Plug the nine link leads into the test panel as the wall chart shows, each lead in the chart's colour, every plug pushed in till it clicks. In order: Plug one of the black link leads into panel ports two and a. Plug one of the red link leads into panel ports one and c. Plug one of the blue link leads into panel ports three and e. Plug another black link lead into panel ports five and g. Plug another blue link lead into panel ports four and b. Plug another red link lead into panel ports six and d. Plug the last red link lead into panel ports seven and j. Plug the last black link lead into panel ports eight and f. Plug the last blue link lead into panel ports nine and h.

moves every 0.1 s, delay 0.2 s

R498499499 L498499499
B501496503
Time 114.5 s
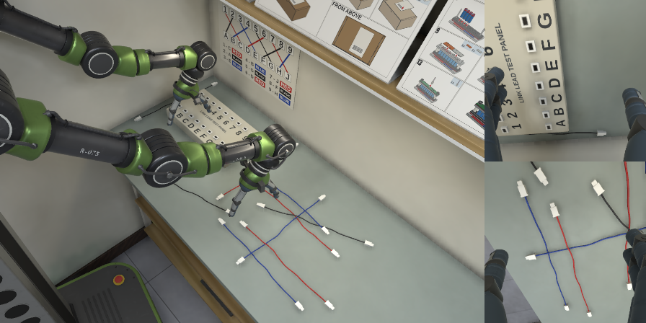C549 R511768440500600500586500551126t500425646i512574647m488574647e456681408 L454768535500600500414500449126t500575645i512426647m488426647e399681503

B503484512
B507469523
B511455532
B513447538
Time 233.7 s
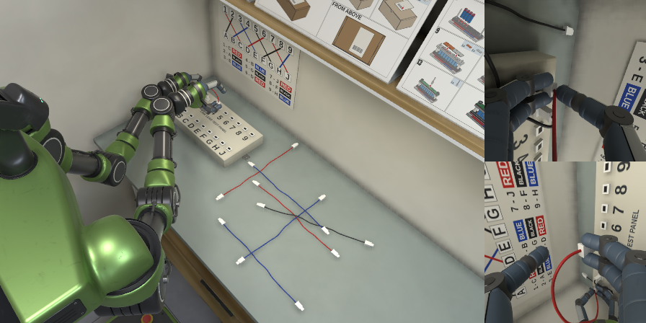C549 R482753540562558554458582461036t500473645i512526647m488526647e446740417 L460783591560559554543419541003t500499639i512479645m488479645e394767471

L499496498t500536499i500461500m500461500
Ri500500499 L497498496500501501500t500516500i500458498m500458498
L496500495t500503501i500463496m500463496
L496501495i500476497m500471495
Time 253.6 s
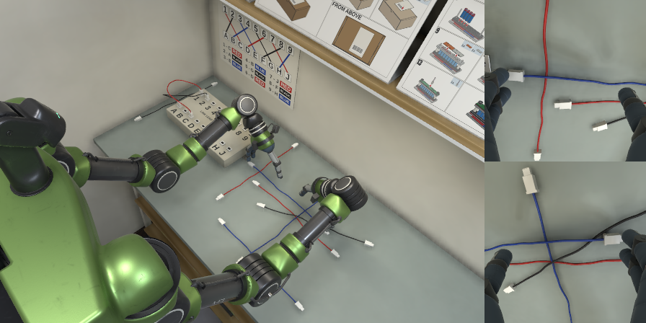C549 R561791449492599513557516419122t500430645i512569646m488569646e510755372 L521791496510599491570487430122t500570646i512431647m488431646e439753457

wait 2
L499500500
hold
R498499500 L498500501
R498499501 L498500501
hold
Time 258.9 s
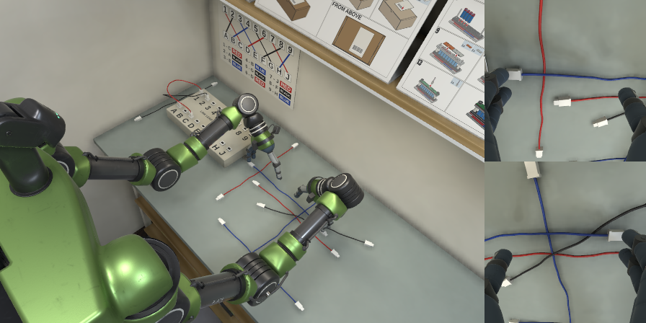C549 R557791449492599511559514421122t500430645i512569646m488569647e509756373 L521791494509599489567486427122t500570646i512431646m488431647e439752458

R499505501 L501506498
R499505499 L500505499
R499505499 L499505499
R499506499 L499506499
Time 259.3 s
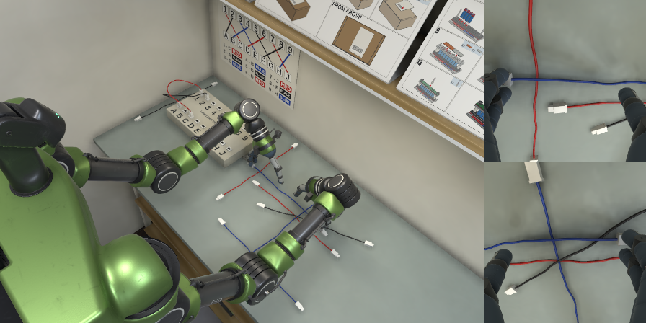C549 R557794451492599511556514418122t500430645i512569646m488569647e508756373 L523794493510599490567486427122t500570646i512431646m488431647e439753456

R499506499 L498506499
R499507499 L498507499
R499508499 L498510499
R499509499 L497513499
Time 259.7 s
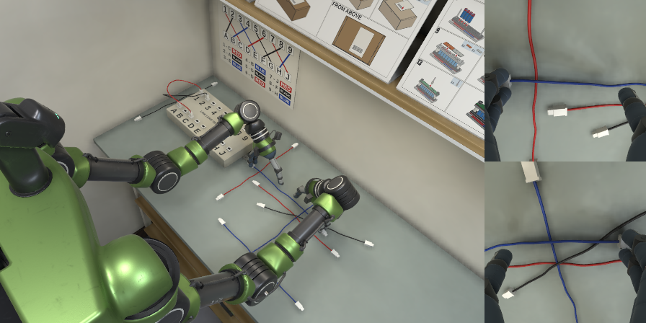C549 R557796451492599511556514418122t500430645i512569646m488569647e508756373 L523796493510599490567486427122t500570646i512431646m488431647e439753456

R498510499 L497515499
R498512499m500501500 L496518499
R498515499 L496521499
R498517498 L495524499
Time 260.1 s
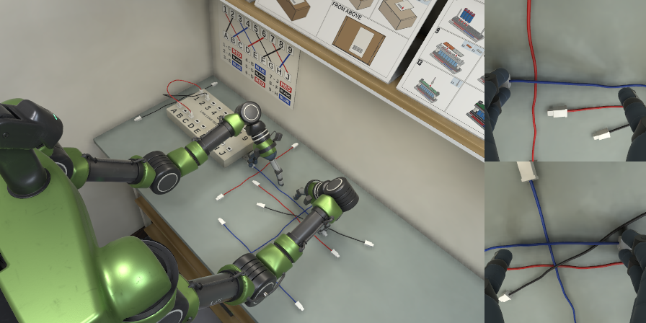C549 R557797451493599511556513418122t500430645i512569646m488569647e508756373 L523796493509599493567489427123t500570646i512431646m488430646e440752456

R498519498 L495526499m500502502
R498519498 L494527500
R498517498502501503500i500499501 L494526500m500503503
R498515498 L494524500m500504503
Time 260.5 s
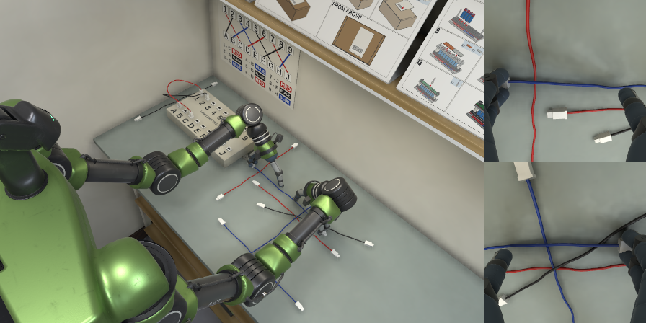C549 R557799451495599510557511418122t500430645i512569646m488569646e508756373 L523797492507600496567492426123t500570646i512431646m488429645e441752455

R498510499 L495519501
R499504499 L495513501m500504503
R499498500 L496507501m500504504
R500493500 L496502501
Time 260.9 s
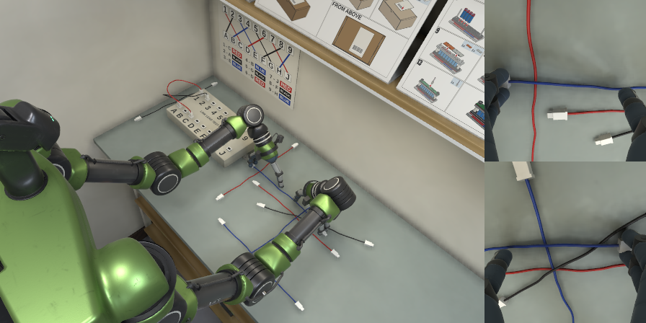C549 R557799451496600509557510418122t500430645i512569647m488569646e507756374 L523797492505600497567494426123t500570646i512431646m488430645e441752455

R500490501 L497499501m500504503
R500488501 L497497501
R499489501 L497497500
hold
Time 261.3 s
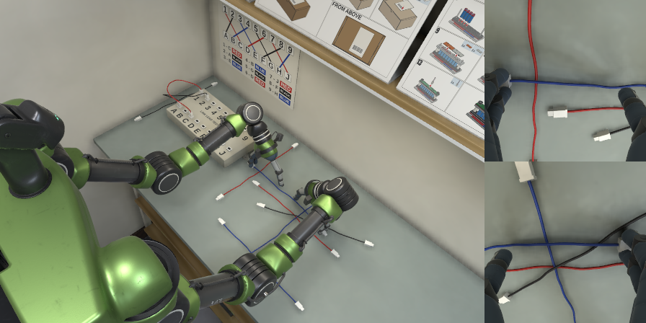C549 R557797451493599510556513418122t500430645i512569647m488569647e508757373 L523796493507600493568491427122t500570646i512431646m488431648e441752455

Lm500503500
hold
hold
hold
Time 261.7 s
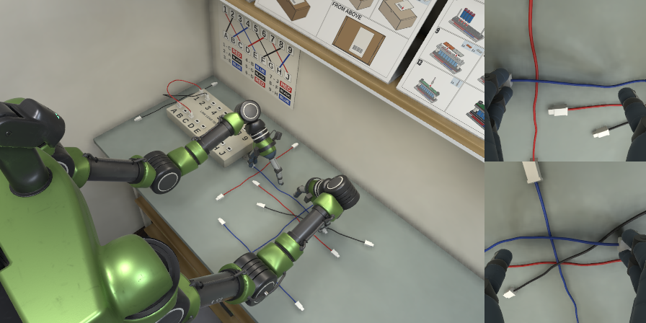C549 R557795451492599512556514418122t500430645i512569647m488569647e508757373 L523796493509599491567487427122t500570646i512431646m488432648e440753456

Lm500501500
hold
R499501499i500498500 Lm500500499
hold
Lm500499499
Ri500499500m500501499
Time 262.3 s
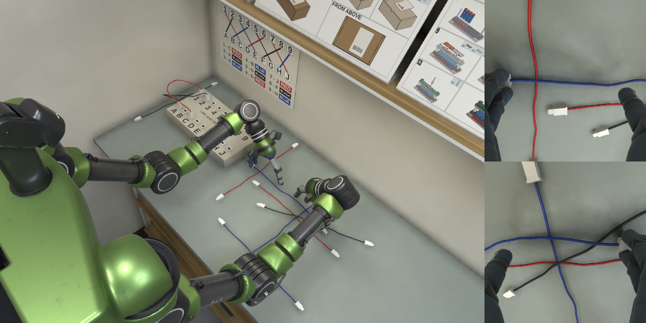C549 R557795451492599512556514418122t500430645i512569647m488569647e508757373 L523796493510599490567486427121t500570646i512431646m488433647e439753456

hold
Lm500499500
L499500500
L499499500
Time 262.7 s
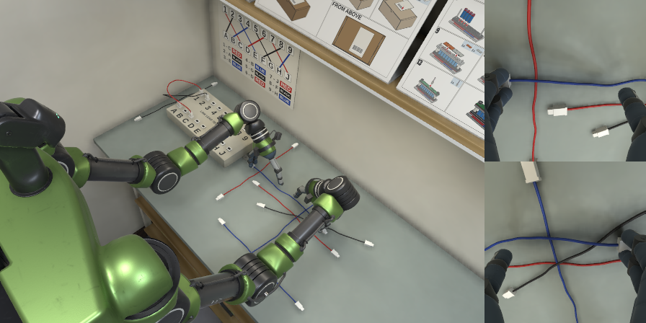C549 R557795451492599512556514418122t500430645i512569646m488568647e508757373 L523796493510599490567486427122t500570646i512431646m488432646e439753456

L499495500499499500500m500499500
L499491501
L496486504
Ri500500501 L494484507
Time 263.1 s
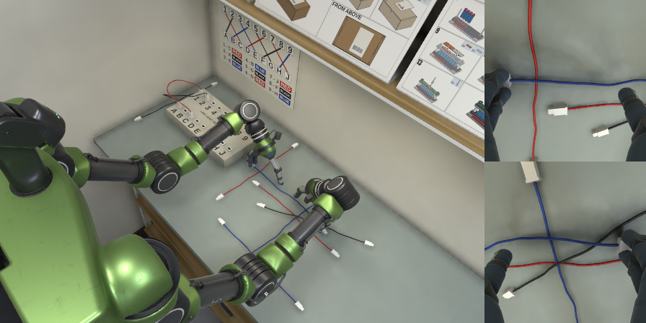C549 R557795451492599512556514418122t500430645i512569646m488569646e508757373 L523795493510599490567486428122t500570646i512431646m488431646e439753456

Rm500502500 L494487507
hold
hold
hold
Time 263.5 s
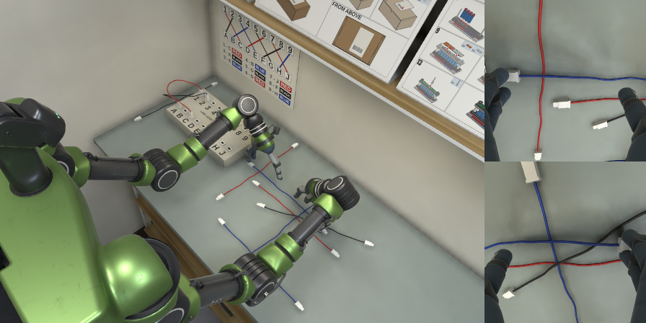C549 R557795451492599512556514418123t500430645i512570647m488570646e508757373 L521791495510599489568486428122t500570646i512431646m488430646e439752457

Ri500498500
hold
L500503497
Rm500500499 L503509493501500500500
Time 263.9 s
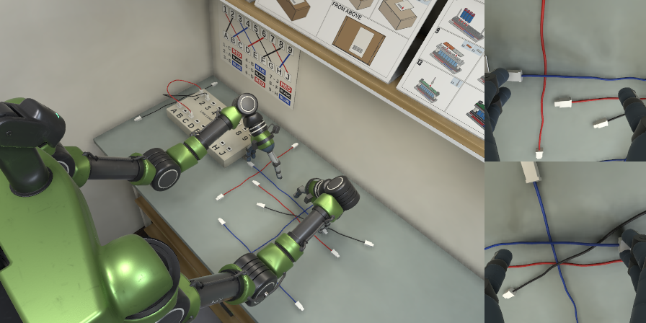C549 R557795451492599512556514418122t500430645i512569647m488570647e508757373 L521791495510599489568486428122t500570646i512431646m488430646e439752458

Ri500499500 L503514491
L503514493
L501511496
L500507498
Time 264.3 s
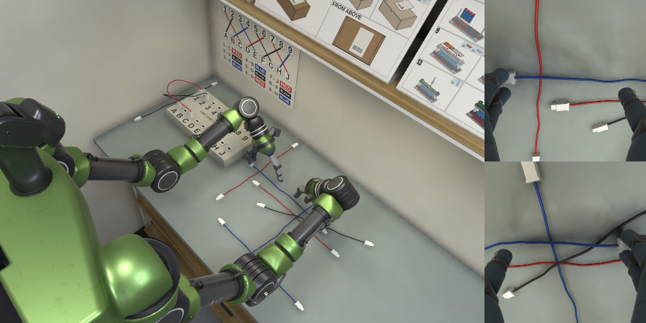C549 R557795451492599512556514418122t500430645i512568647m488569646e508757373 L522794494510599490568486428122t500570646i512431646m488430646e439752457

Rm500500501 L499505499
L499504499
Ri500500499 L499505499
Lm500501501
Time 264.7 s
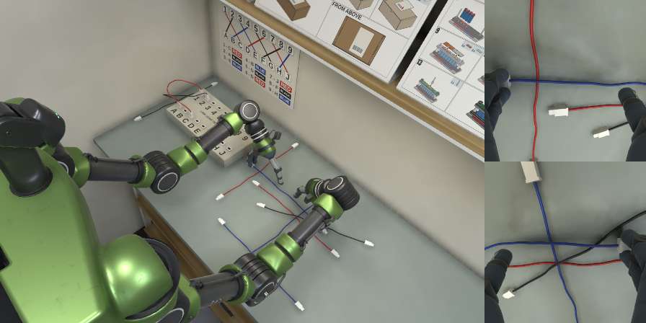C549 R557795451492599512556514418122t500430645i512568647m488569646e508757373 L523796493509599490568486428123t500570646i512431646m488430646e439753456

Ri500501500
Lm500502501
hold
Lm500503501
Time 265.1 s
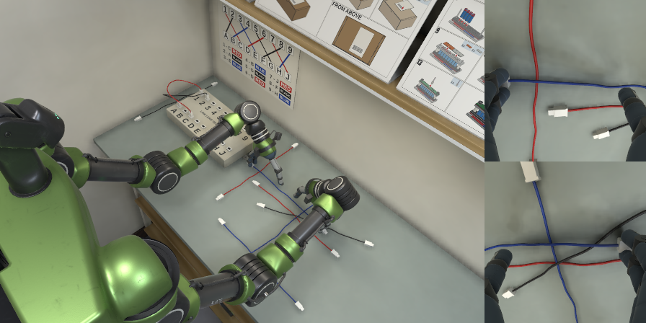C549 R557795451492599512556514418122t500430645i512569646m488569647e508757373 L523796493509599491568488428123t500570646i512431646m488430646e440753456

hold
L498499499
L497491499
L496484501
Rm500500499 L494481506
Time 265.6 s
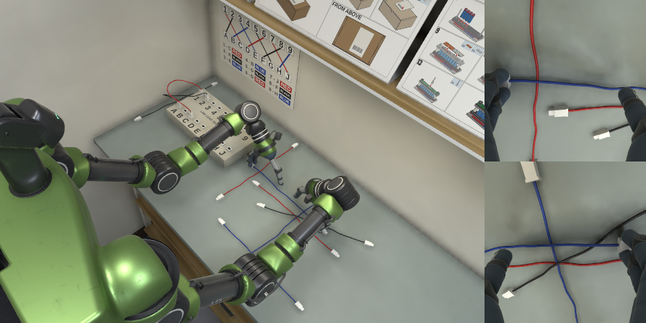C549 R557795451492599512556514418122t500430645i512569647m488569647e508757373 L523796493508599491568488428123t500570646i512431646m488430646e440753456

L494484507m500499500
L495490506
hold
Ri500501500
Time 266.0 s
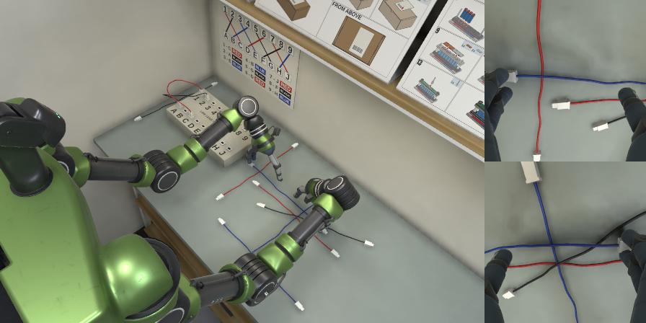C549 R557795451492599512556514418122t500430645i512569647m488569646e508757373 L521791495510599490568486428122t500570646i512431646m488432647e439752457

hold
Rm500500501
Rm500499501 L499500498
L502505495500499500500
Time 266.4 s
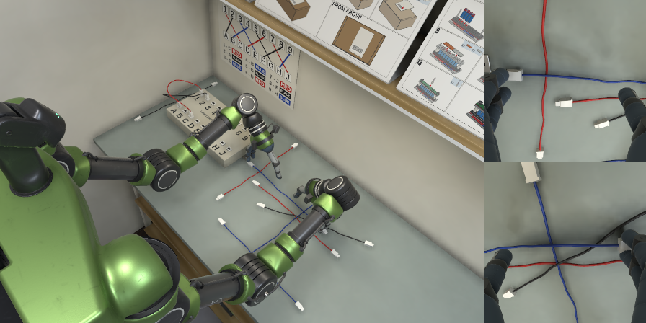C549 R557795451492599512556514418122t500430645i512569647m488570646e508757373 L521791495510599490568486428122t500570646i512431646m488431647e439752457

L504509492
L504510492
L502508494
L501506497
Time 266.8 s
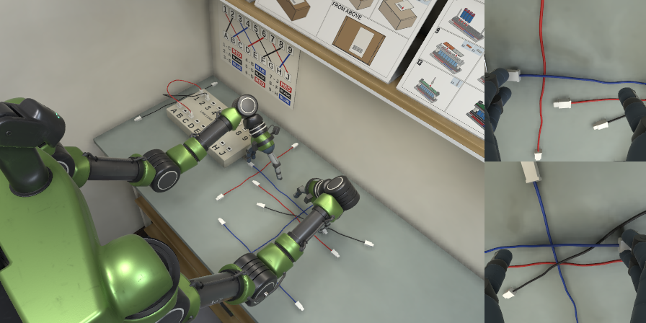C549 R557795451492599512556514418123t500430645i512569647m488570646e508757373 L522792495510599490568486428122t500570646i512431646m488431647e439752457

Rm500498501 L500505499
Ri500500499 L499505499
L499505499
L498506499
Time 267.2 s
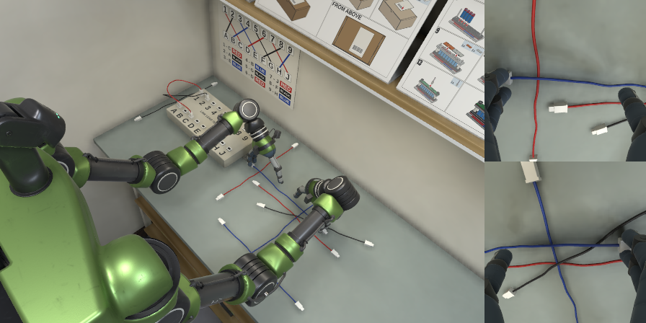C549 R557795451492599512556514418122t500430645i512569647m488570647e508757373 L522795493509599490568486428122t500570646i512431646m488431647e439753456

Rm500499500 L498506499
Ri500501500 L498508499
L498511499
L497514499i500500501
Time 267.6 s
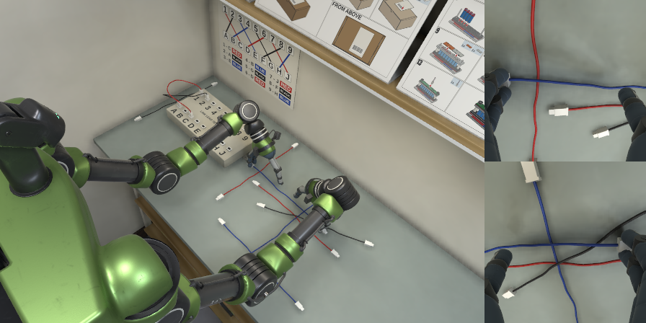C549 R557795451492599512556514418121t500430645i512568646m488568647e508757373 L522796493510599490568487428122t500570646i512431646m488431647e439753456

L497517499i500501501
L496519499
R500500501m500501500 L495522499i500502502
L495524500
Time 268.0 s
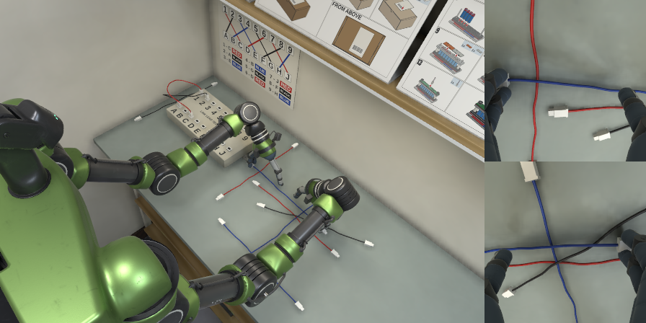C549 R557795451492599512556514418121t500430645i512569646m488568647e508756373 L523797493509599493568489428123t500570646i512430645m488431647e439753455

Ri500502500 L494525500i500503503
L494525500493500497500i500504503
Rm500501499 L494522501m500501500
L494517501i500506504
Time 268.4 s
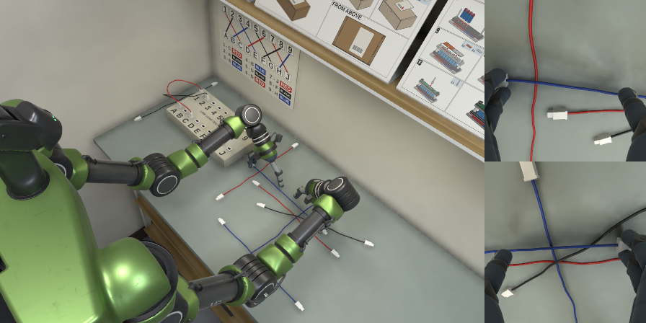C549 R557795450492599512556515418121t500430645i512568647m488568647e508756373 L523797493507600497569493428124t500570646i512428645m488430647e440753454

L494511502
L495505502i500506504
L496501502i500506503
Ri500502499 L497498501
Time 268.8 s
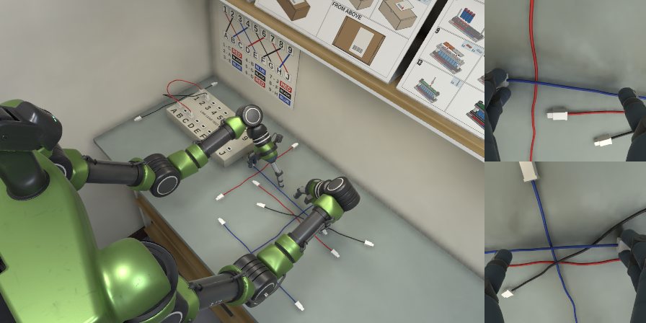C549 R557795451492599512556514418122t500430645i512569647m488569647e508756373 L523797493506600497569494428123t500570646i512429646m488431647e440753454

L497496501
L498496500
hold
hold
